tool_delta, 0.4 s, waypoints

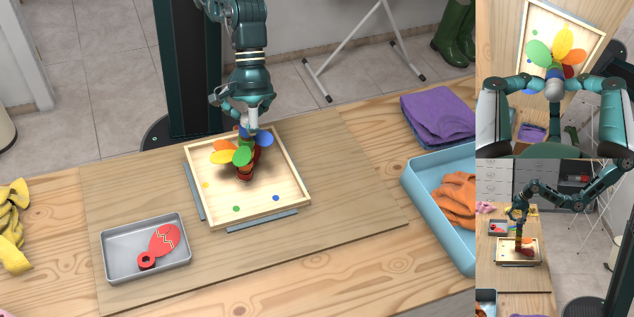R 41 731 683, 0 100 -1, -15 1 99, 33, tips 0 -26 136, 21 12 135, -21 12 135. Camera 966, 2 78 62, 100 -3 0

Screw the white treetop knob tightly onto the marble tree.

R499500501499500501496t500505501i501500501m503498501
